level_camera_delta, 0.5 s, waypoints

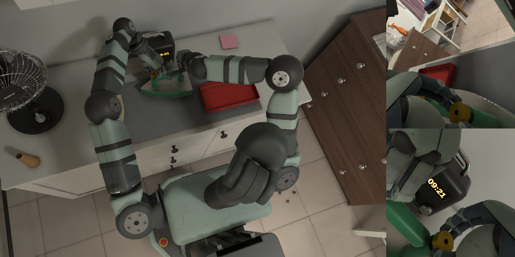R 43 867 541, 2 100 1, -25 0 97, 20, tips 14 23 104, 20 56 105, 5 55 105, -8 34 53. L -63 866 511, 1 100 0, -93 1 37, 21, tips 12 -22 104, 20 -56 106, 6 -56 105, -9 -34 54. Base. Camera 1016, 9 94 32, 100 -10 0

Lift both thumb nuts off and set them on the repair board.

R499498500498379500485t500512497i499494499m500495498r500500497 L500497498499379500484t503486497i499509498m499506498r500500496
